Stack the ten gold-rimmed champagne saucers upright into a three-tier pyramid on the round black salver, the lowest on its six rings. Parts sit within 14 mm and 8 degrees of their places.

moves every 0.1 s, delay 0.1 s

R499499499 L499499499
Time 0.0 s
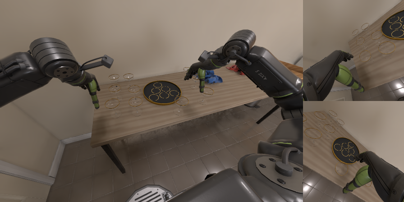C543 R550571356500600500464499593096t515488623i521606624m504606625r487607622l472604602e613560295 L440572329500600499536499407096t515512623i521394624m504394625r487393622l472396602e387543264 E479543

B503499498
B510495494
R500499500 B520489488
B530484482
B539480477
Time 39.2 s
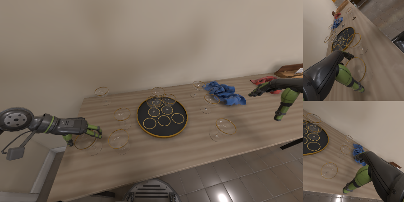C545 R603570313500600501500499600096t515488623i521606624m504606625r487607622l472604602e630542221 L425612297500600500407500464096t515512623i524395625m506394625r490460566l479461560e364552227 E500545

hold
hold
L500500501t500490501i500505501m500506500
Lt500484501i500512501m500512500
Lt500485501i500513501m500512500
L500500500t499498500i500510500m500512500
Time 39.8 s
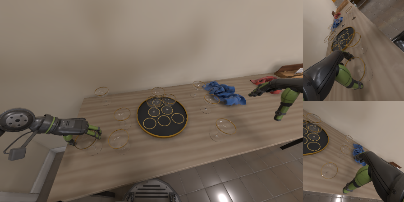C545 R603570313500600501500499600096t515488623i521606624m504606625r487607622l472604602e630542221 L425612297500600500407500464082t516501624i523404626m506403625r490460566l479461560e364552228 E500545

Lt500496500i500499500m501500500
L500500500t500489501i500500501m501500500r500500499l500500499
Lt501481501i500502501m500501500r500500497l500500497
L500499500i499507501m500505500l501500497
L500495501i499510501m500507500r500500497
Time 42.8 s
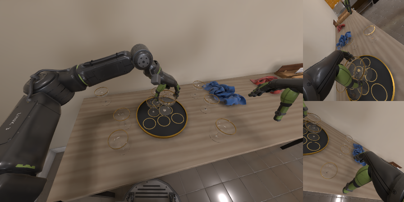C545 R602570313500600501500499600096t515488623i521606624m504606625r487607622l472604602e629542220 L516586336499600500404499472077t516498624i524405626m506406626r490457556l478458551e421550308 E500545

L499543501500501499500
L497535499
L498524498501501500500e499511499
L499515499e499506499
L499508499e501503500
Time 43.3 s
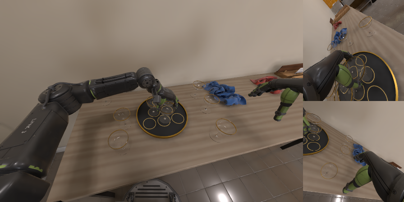C545 R602570313500600501500499600096t515488623i521606624m504606625r487607622l472604602e630542220 L517605337500600500404500474077t516498624i524405626m506406626r490457556l478458551e422562308 E500545

L499504499
hold
hold
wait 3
L498498498
hold
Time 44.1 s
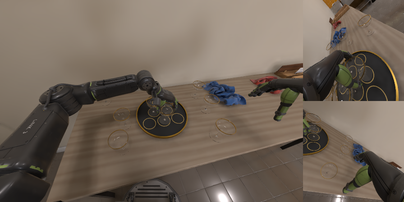C545 R602570313500600501500499600096t515488623i521606624m504606625r487607622l472604602e630542220 L517608337500600500404500474077t516498624i524405626m506406626r490457556l478458551e422563308 E500545

hold
hold
L497502500
L496506500
L496507500
L498506499
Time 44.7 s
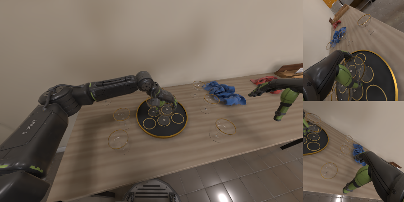C545 R602570313500600501500499600096t515488623i521606624m504606625r487607622l472604602e630542220 L516609337500600500404500473077t516498624i524405626m506406626r490457556l478458551e421564308 E500545

L499504499
L499502499
L499500499
hold
hold
Lt500492501i500504501m500503500
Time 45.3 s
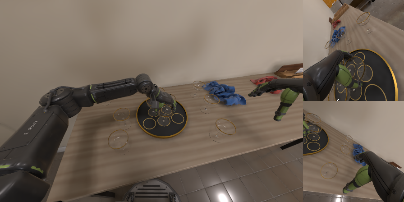C545 R602570313500600501500499600096t515488623i521606624m504606625r487607622l472604602e630542220 L516611337500600500404500473079t516499624i524404626m506406626r490457556l478458551e420565308 E500545

Lt500499500i500500501m500501500
L499498499t500502500i500498500m500498500
L499497499t500504500i500496500m500495500
L499491499t500512499i499495500m500489500r500501502l500500501
L498484500t500513498i500493498r500503503l500500503
L489476503500498500500t500508499i500496499r500502506l500501504
L477473508500496500500t499502500r500501504l501503504
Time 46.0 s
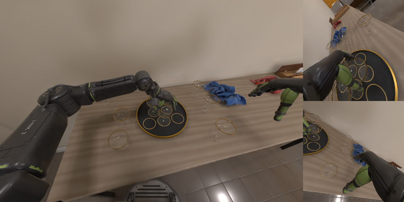C545 R602570313500600501500499600096t515488623i521606624m504606625r487607622l472604602e630542220 L515607337500600500404500473096t516512623i524398626m506395626r490460559l478458553e420564308 E500545

L464479513500494500500r500500503l501502504
L454488518500492500500r500500502e469494488
L450494520500491500500r500500502e468495486
L449498520500491500500r500500502l500500502e470498485
L450501519500490500500r500500502e472501484
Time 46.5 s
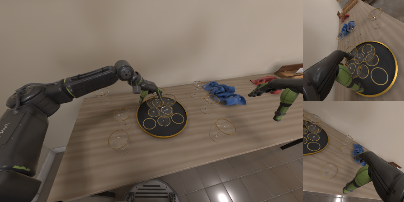C545 R602570313500600501500499600096t515488623i521606624m504606625r487607622l472604602e630542220 L494599346500600500408500460096t515512623i524395625m506395626r490460564l479461558e407559303 E500545

L450501520500489500500r500500502e475502484
L450501520500489500500e477501484
L449501519500489500500e478499484
Re500501501 L449501519500489500500
L450501519500489500500
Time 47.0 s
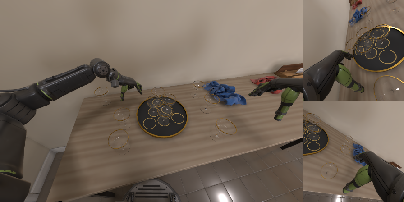C545 R602569313500600501500499600096t515488623i521606624m504606625r487607622l472604602e630542220 L467600357500600500418500442096t515512623i524395625m506395626r490460566l478461559e393559294 E500545

L450500520500488500500
L450502519500489501500
L450501519500490501500
L450501520500490500500
L450501520500490500500
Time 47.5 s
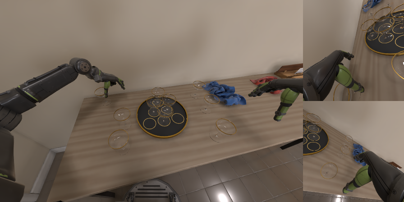C545 R603570313500600501500499600096t515488623i521606624m504606625r487607622l472604602e630542220 L440602369500600499432500427096t515512623i524395625m506395626r490460566l478461559e386560287 E500545

L451502518500491500500
L457503516501492500500
L464502514501494501500
L475502509500497501500e503497504
L485501505500498501500
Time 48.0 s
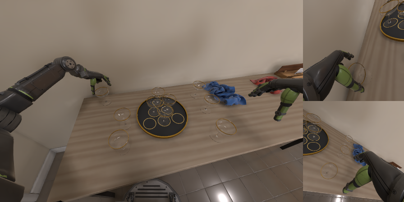C545 R603570313500600501500499600096t515488623i521606624m504606625r487607622l472604602e630542220 L417603378500600499443500418096t515512623i524395625m506395626r490460566l478461559e385561286 E500545

L491500503
L495500501
L498500500
hold
hold
hold
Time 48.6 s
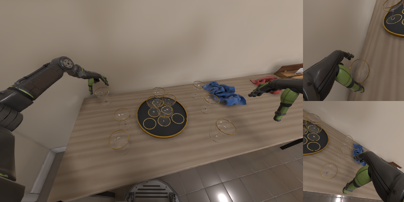C545 R603570313500600501500499600096t515488623i521606624m504606625r487607622l472604602e630542220 L413604380500600500444499417096t515512623i524395625m506395626r490460566l478461559e386560287 E500545

hold
hold
L500499499
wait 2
L501504499
L502509499
L502513499
L501514499
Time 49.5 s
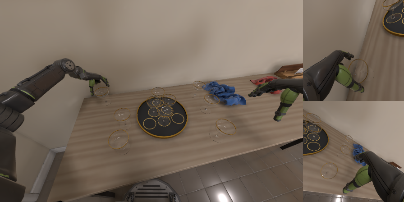C545 R603570313500600501500499600096t515488623i521606624m504606625r487607622l472604602e630542220 L414607380500600500444499417096t515512623i524395625m506395626r490460566l478461559e386561287 E500545

L500512499
L499508498
L500504498
L500500499
hold
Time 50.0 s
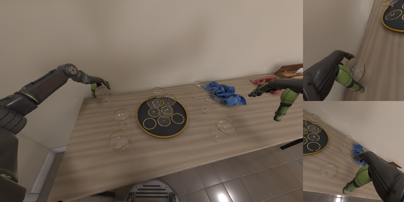C545 R603570313500600501500499600096t515488623i521606624m504606625r487607622l472604602e630542220 L414612379500600500444499417096t515512623i524395625m506395626r490460566l478461559e386564287 E500545

hold
Lt500483502i500512501m500511500
L499500499
Lt500485501i500511500m500511500
L500500499t500498500i500498500m500511500
Lt500497501i500501501m500501500
Lt500490501i499504501m500502500r500500498l501500498
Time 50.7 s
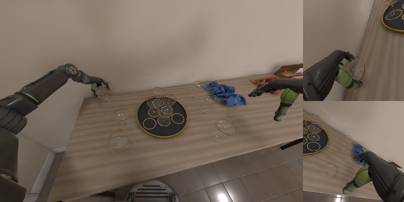C545 R603570313500600501500499600096t515488623i521606624m504606625r487607622l472604602e630542220 L414613379500600500444500417079t515499624i524405625m506406626r490460566l478461559e386564287 E500545

Lt500483501i499507501m500504500r500500497
Lt501485500l501500497
L500494499m500507499r500500497
L500486499t501487500i500507500r500500497l501500498
L502473499r500500497l500500498
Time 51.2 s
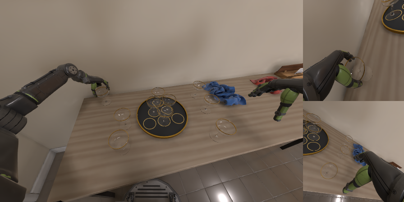C545 R603570313500600501500499600096t515488623i521606624m504606625r487607622l472604602e630542220 L414611379500600499444499417077t515497625i524405626m506405625r490460562l479461556e387564287 E500545

L506462497m500506500r500500497l500500498
L514455495e499480500
L521453493500499499500r500499497l500499498e499478500
L530457490
L539463488500499500500
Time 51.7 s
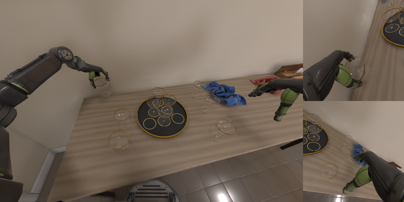C545 R603570313500600501500499600096t515488623i521606624m504606625r487607622l472604602e630542220 L421590377500600500445500417077t515497625i524406625m506405625r491460558l479460553e386555287 E500545

L545472486r499499499l500499498
L548479485
L549486484
L552490484500499499500r500498499l500499499e512491510
L552494484e514491511
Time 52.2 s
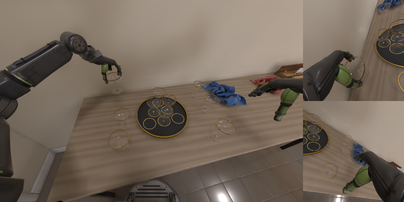C545 R603570313500600501500499600096t515488623i521606624m504606625r487607622l472604602e630542220 L447579370500600500446500416077t515497625i524406625m506405625r490459557l478459551e389550290 E500545

L552495484e517494513
L552497483e521493515
L552496484500499499500
L551496484
L551497483501499500500
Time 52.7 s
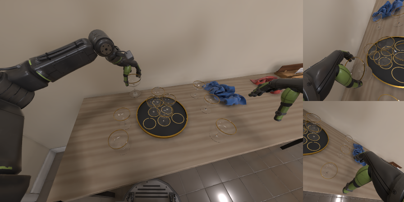C545 R602570313500600501500499600096t515488623i521606624m504606625r487607622l472604602e630542220 L476577361500600499447500415077t515497625i524406625m506405625r490457556l478458550e399545298 E500545

L551497483
L551496483e536490515
L551496484500499499500e538489513
L551496484e541492512
L551497483e543493510
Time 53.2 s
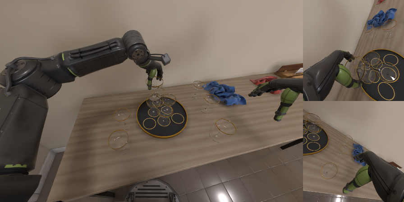C545 R602570313500600501500499600096t515488623i521606624m504606625r487607622l472604602e630542220 L504576353500600500448500414077t515497625i524406625m506405625r490457556l478458550e417541306 E500545

L551496483500499500500e545492507
L550497484e548494505
L550500484501499499500e547495502
L544512485
L536526487
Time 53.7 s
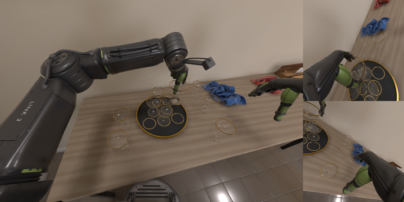C545 R602570313500600501500499600096t515488623i521606624m504606625r487607622l472604602e629542220 L532576345500600500450500413077t515497625i524406625m506405625r490457556l478458550e441537310 E500545

L522540492
L509548496500499500500
L501547498t499488500m500507500e504522502
L499539499
L499527499
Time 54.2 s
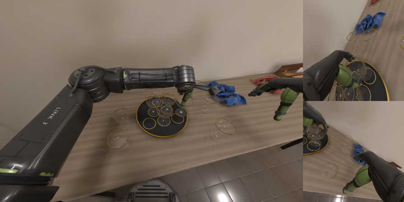C545 R602570313500600501500499600096t515488623i521606624m504606625r487607622l472604602e630542220 L541599342500600500451500413077t515497625i524406625m506405625r490457556l478458550e451547311 E500545

L499516498e503517501
L498509499e501514501
L498504499e502511500
L499501499
hold
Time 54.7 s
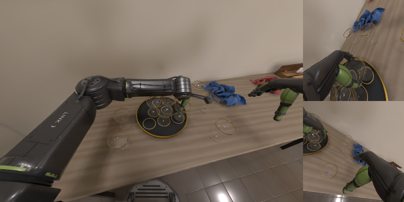C545 R602570313500600501500499600096t515488623i521606624m504606625r487607622l472604602e629542220 L541607342500600500451500413077t514497624i524406625m506405625r490457556l478458550e451555311 E500545

Lt501487500
L499498499
hold
hold
L498498499
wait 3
L498501499
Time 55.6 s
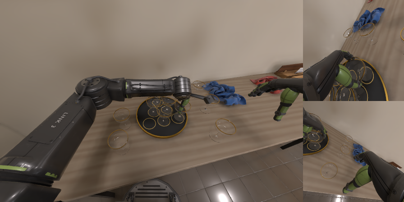C545 R602570313500600501500499600096t515488623i521606624m504606625r487607622l472604602e629542220 L541607342500600500451500413076t514497624i524406625m506405625r490457556l478458550e451556311 E500545

L497505499t502488501
L497507498
L498506498
L498504499
L499503500
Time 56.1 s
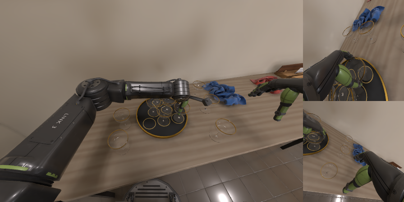C545 R602570313500600501500499600096t515488623i521606624m504606625r487607622l472604602e629542220 L540610342500600500451500413077t516497625i524406625m506405625r490457556l478458550e450558311 E500545

L499502499
L499501499
Lt499487500i500506501
hold
hold
hold
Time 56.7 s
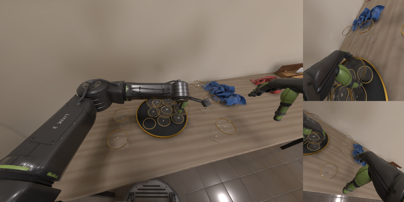C545 R602570313500600501500499600096t515488623i521606624m504606625r487607622l472604602e629542221 L540611342500600500451500413076t516497625i524406625m506405625r490457556l478458550e450558311 E500545

Ri501500500r500492501l500499501
Ri502500500m501500500r500462496l502480507
Rm502500500r502437471l505448498
Ri502500500m502500500r502447450l507438471
Rr502475452l505460452
Rl502487464
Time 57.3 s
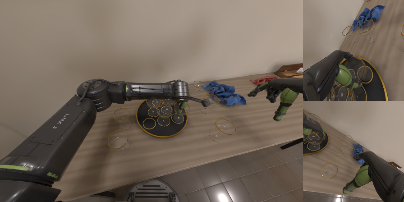C545 R602570313500600501500499600096t515488623i523605624m506606625r489544594l477551599e629542221 L540611342500600500451500413076t516497625i524406625m506405625r490457556l478458550e450558311 E500545

Rl500500483
hold
Rr501500498l500501497
Re502510503
Rr500500499e503515505
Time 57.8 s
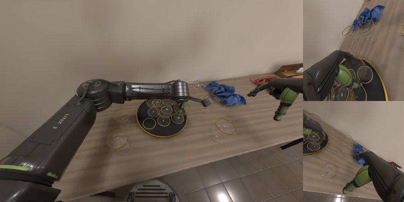C545 R602570313500600501500499600096t515488623i524605624m506606625r490540567l478539561e629542221 L540611342500600500451500413076t516497625i524406625m506405625r490457556l478458550e450558311 E500545

Re502512506
Rl501500500e502512506
hold
R498498499e502510505
Re501509505
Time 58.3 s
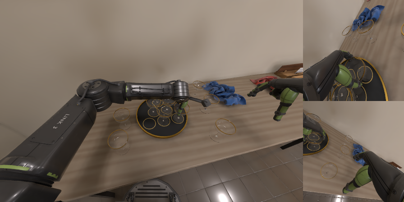C545 R602570313500600501500499600096t515488623i524605624m506606625r490540566l479539560e631549223 L540612342500600500451500413076t516497625i524406625m506405625r490457556l478458550e450559311 E500545

hold
Re500506504
hold
Re500507504 Le501501499
R499499499
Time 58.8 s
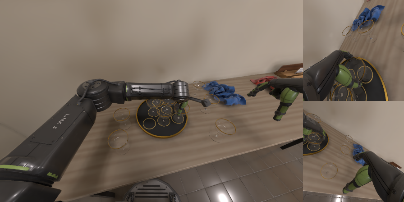C545 R602570313500600501500499600096t515488623i524605624m506606625r490540566l479539560e631553226 L540612342500600500451500413076t515497625i524406625m506405625r490457556l478458550e450559311 E500545

hold
hold
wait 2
Rt500501500m500499500 Lt499492500i500505501m500504500
Lt500498500i500501500m500501500
Lt500501500i500498500m500498500
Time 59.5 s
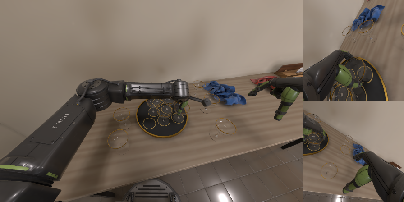C545 R602569313500600501500499600096t515488623i524605624m506606625r490540566l479539560e631553226 L540611342500600500451500413077t515497625i524406626m506405625r490457556l478458550e450558311 E500545

R498499499 L499498499t500503500i500496500m500496500
R492500501 L499491498t500508500i500494500m500494500r500500501l500500501
R485501503500499500500 L497483498t500513499i499491499m500490500r500502504l500502503
R474504505500498500500 L488475499500499500500i499494499m500493500r500501503l501503504
R464506508500497499500 L477471498500498500500r500502506l500501504
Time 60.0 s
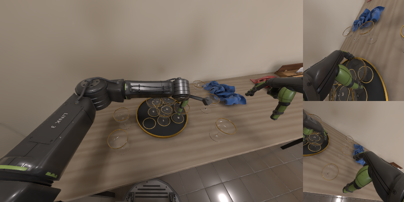C545 R599570314500600500499500600096t515489623i524605624m506606625r490540566l479539560e631553228 L540608342500600500451500413094t515506624i524398625m507398625r490458557l478459552e450556311 E500545

R455508510500495499500 L463474497500497500500r500500504l500500502
R450509511500494500500 L451482496500496500500r500500504l500500502e459489499
R449510510500494500500 L446487496500495500500r500500502e454492496
R449510510500494500500 L446491496500495500500r500500502l500500502e452493492
R450510509500494501500e489499543 L446495495499495500500r500500502
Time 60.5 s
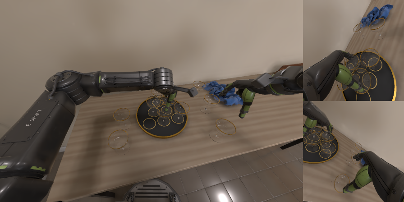C545 R576576319500600500490500600096t515489623i524605624m506606625r490540566l479539560e630552246 L519597340500600501457501410096t515512623i524395624m507394625r490459564l478460556e431551310 E500545

R451509508500493501500 L447494495499494500500l501500502
R450509508501493500500 L447493496500494500500r500501501
R449511508501493500500 L446496496500494500500
R449510507500493500500 L445495496499494500500l500500501
R450509507500493500500 L445495496499494501500
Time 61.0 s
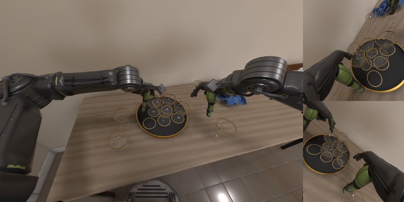C545 R548581325500600500478500597096t515489623i524605624m506606625r490540566l479539560e622551271 L490594338501600501467501406096t515512623i524395624m507394625r490460566l479460558e405549302 E500545

R450509506501493500500 L446495496500494501500e460498470
R449510505501492500500 L446494496500494500500e463498467
R449510505500492500500 L446494496500494500500e464501464
R450510505500493501500 L446494496500494500500e469501463
R450510504500493501500 L447494496500494501500
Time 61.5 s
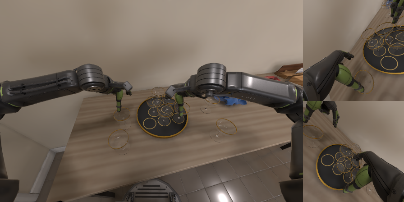C545 R521587329500600500464500593096t515489623i524605624m506606625r490540566l479539560e604553293 L461591337501600500478500403096t515512623i524395624m507394625r490460566l479460559e383550284 E500545

R450510503501493500500 L447494495500494501500
R450510503501493500500 L447494495500494500500
R450510503500493501500 L447495495499494500500
R451510502500493501500 L447495496500494500500
R451510502501494501500 L447494496500494501500
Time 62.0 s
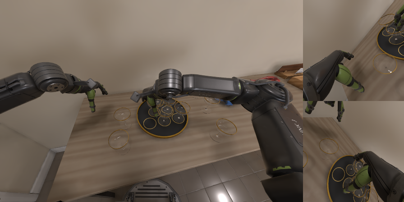C545 R493593331500600500452500588096t515489623i524605624m506606625r490540566l479539560e581555306 L432589334501600500489500401096t515512623i524395624m507394625r490460566l479460559e370551261 E500545

R451511501501494500500 L447494496500495501500
R452510501501494500500 L449495496500495500500
R458509500500496501500 L453497496500496500500
R466508499500497501500 L458497496500497501500
R478506499501498501500 L470498497500498501500
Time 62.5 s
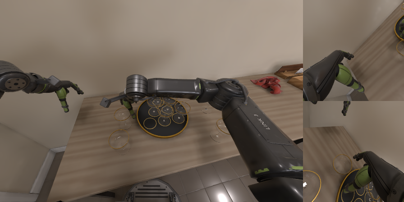C545 R467600332500600500443500582096t515489623i524605624m506606625r490540566l479539560e558558312 L403587333501600500498500400096t515512623i524395624m507394625r490460566l479460559e365553243 E500545

R487504499 L482499498
R493502499 L493500499
R497501500 L499499499
hold
hold
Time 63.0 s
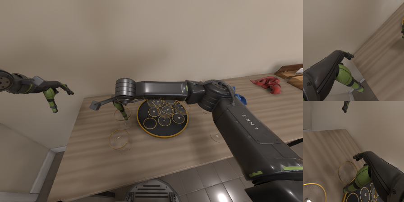C545 R459602332500600500442500581096t515489623i524605624m506606625r490540566l479539560e551559312 L394587332500600500500500400096t515512623i524395624m507394625r490460566l479460559e365553239 E500545

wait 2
L502499499
R503499498 L503499499
L503499499
R502499499
hold
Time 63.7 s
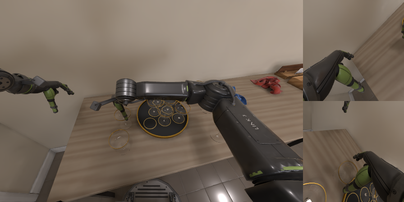C545 R459602332500600501442499581096t515489623i524605624m506606625r490540566l479539560e551559312 L394587332500600500500500400096t515512623i524395624m507394625r490460566l479460559e365553239 E500545

hold
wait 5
R501505500
R500511500
R500515500
R500515499
